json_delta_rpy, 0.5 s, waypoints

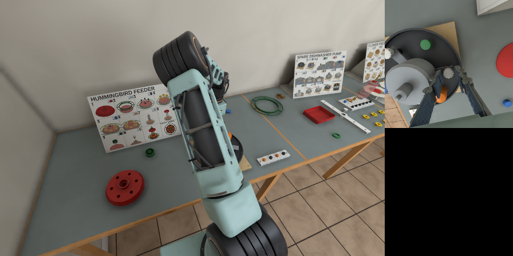R 537 -173 117, -1 1 -100, 100 8 -1, 33. Base. Camera -3 110 728, 67 -22 -71, -31 -95 0

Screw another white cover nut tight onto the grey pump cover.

{"arm": {"position": {"x": -0.5, "y": 0.7, "z": -0.5}, "rotation": {"roll": 0.3, "pitch": -0.8, "yaw": 61.1}}, "base": {"forward": 0.0, "left": 0.1, "turn_left": 0.0}}
